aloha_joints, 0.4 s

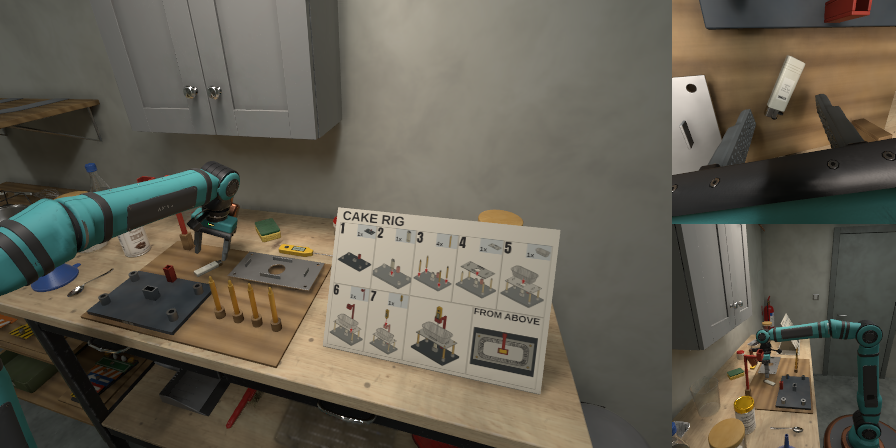R joints 15 3 97 16 87 -19, 660 -102 63, -4 29 -95, -2 96 30, 66. Base. Camera -114 -593 611, 86 14 -49, 14 -99 -5
[0.269, 0.058, 1.690, 0.278, 1.512, -0.326, 0.60, 0.000, 0.000, 0.000]

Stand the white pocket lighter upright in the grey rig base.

[0.247, 0.104, 1.633, 0.217, 1.616, 0.033, 0.53, 0.000, 0.000, 0.000]
